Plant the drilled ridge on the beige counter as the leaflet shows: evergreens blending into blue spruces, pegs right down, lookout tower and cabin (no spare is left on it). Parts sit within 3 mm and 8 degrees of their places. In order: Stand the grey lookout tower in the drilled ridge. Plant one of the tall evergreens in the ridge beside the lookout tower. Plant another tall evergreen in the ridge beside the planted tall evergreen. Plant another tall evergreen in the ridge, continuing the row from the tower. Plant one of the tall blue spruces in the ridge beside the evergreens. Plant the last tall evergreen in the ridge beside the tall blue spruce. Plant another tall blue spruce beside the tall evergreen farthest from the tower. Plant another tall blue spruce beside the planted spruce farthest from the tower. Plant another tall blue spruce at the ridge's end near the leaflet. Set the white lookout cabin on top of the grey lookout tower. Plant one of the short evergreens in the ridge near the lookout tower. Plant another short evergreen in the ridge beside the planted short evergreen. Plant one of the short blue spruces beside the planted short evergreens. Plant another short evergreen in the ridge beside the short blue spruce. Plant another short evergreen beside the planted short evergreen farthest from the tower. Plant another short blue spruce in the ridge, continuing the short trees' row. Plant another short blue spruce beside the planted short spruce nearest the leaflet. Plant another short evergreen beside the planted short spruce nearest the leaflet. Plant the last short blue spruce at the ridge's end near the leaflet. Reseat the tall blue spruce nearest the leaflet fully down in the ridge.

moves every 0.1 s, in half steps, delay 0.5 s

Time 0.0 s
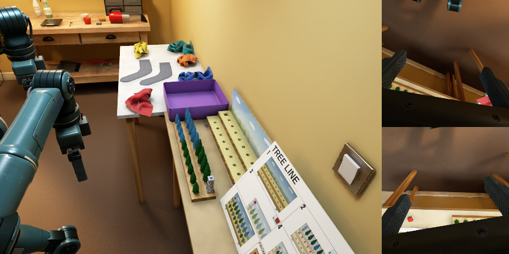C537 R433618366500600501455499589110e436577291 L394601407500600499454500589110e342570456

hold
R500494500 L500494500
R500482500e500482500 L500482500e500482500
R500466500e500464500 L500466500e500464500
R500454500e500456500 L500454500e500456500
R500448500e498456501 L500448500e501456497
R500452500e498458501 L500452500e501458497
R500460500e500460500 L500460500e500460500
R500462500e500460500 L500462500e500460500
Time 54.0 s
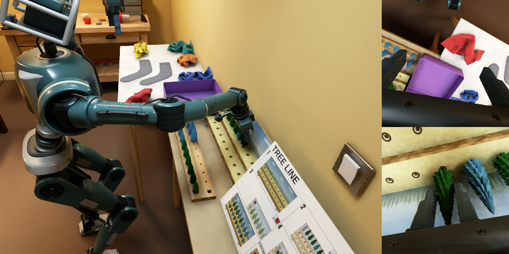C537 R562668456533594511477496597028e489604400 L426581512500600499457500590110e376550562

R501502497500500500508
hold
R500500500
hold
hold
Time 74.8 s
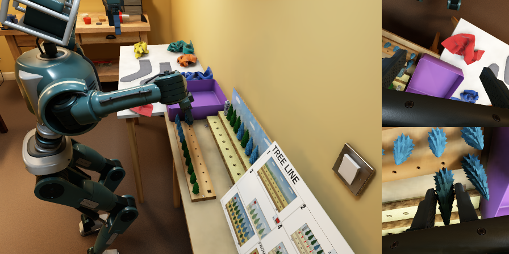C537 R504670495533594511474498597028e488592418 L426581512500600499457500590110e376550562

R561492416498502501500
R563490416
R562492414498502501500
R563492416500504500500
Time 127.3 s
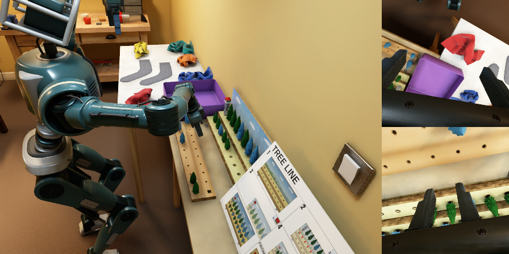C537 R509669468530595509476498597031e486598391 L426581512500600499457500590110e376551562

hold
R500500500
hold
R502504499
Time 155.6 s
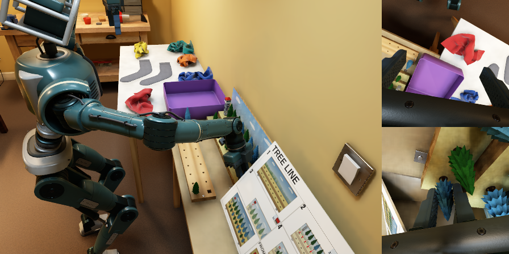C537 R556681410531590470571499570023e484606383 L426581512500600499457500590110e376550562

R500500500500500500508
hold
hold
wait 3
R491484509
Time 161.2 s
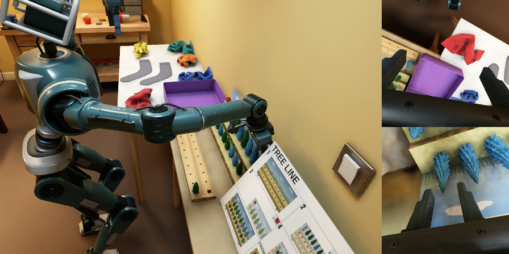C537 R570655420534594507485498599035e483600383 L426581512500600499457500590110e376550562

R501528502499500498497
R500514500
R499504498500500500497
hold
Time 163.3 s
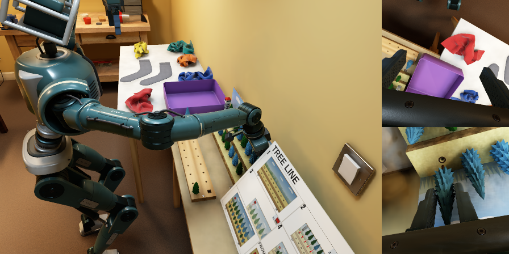C537 R570661420539592508482499598028e482603380 L426581512500600499457500590110e376550562

R501516497e502498504
R501512497
R501508497
hold
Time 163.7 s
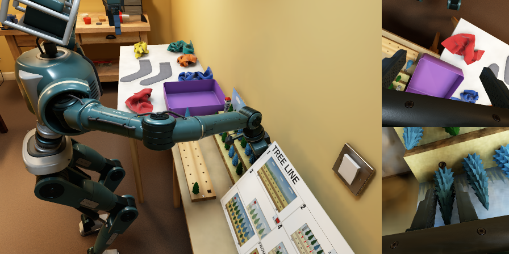C537 R570667420538592507482500598028e483605382 L426581512500600499457500590110e376550562

hold
R501502497500500500508
hold
hold
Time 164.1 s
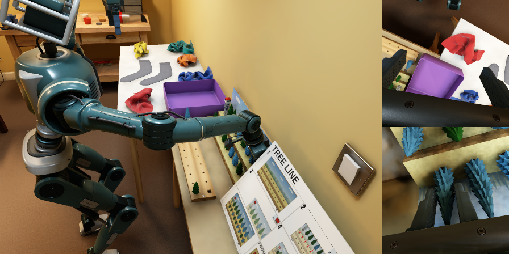C537 R570669420538592508482499598028e483605382 L426581512500600499457500590110e376550562

hold
hold
hold
hold
R488486499
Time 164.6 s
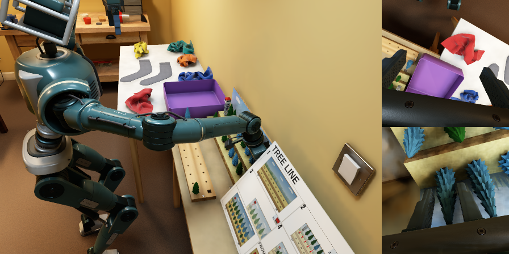C537 R570669419538592508482499598036e483605382 L426581511500600499457500590110e376550562

R474468497
R457454499499500498500
R443446506501500497500
R426452523501500497500
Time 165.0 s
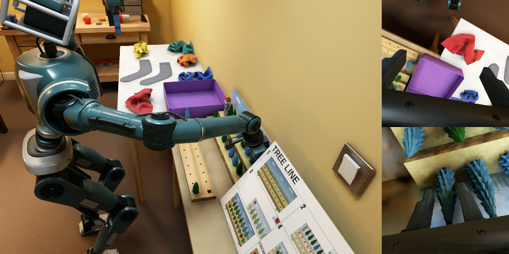C537 R570669420538592508482499598036e483605382 L426581512500600499457500590110e376550562

R415460540501500497500
R409464547501500497500
R410466549501500497540
R408468549501500497540
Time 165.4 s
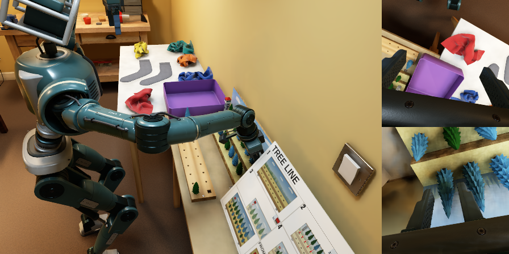C537 R562660420539592508482499598036e478601373 L426581512500600499457500590110e376550562

R408468549501500497540e488486490
R410468549503500496540e492482497
R410468549502500499540
R409468551502500499540
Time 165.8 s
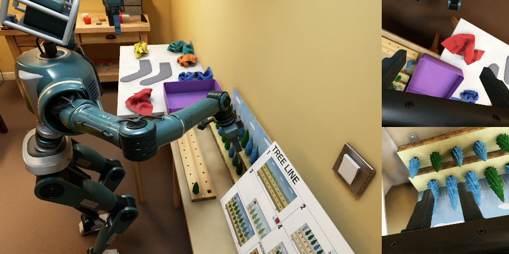C537 R542652429542590508482499598036e472599365 L426581512500600499457500590110e376550562

R409470551501500497537
R414472547501498497500
R425474541
R446482531500500500500
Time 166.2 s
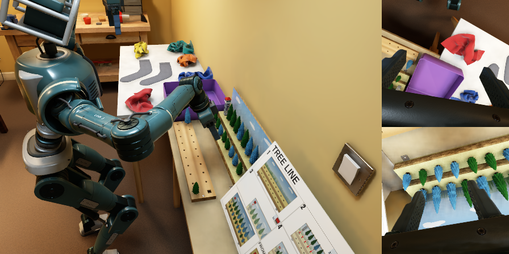C537 R522644439544589509482499598073e470596364 L426581512500600499457500590110e376550562

R468490520e505476520
R487494509
R495498503
R500500500
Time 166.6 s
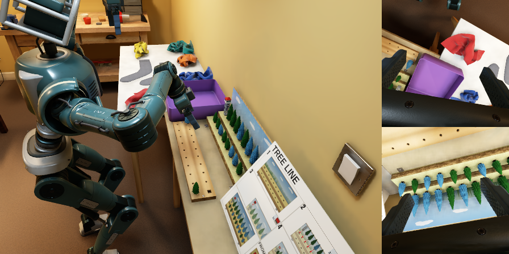C537 R504638449546588510481499598109e472591369 L426581511500600499457500590110e376550562

hold
hold
hold
hold
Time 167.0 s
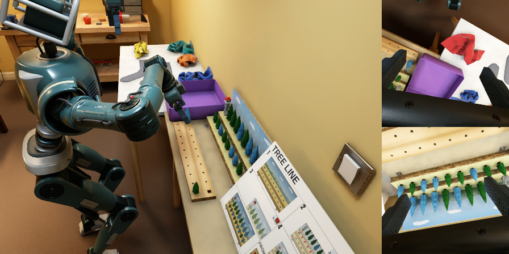C537 R499637452546588510481499598110e473587371 L426581511500600499457500590110e376550562

hold
hold
hold
hold
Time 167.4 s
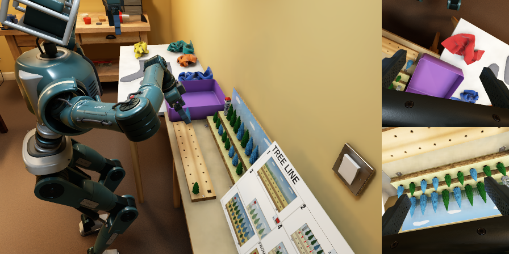C537 R499637452546588510481499598110e473588371 L426581512500600499457500590110e376550562

hold
hold
hold
hold
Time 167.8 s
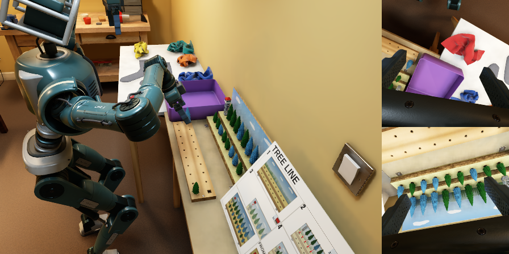C537 R499637452546588510481499598110e473588371 L426581512500600499457500590110e376550562

done
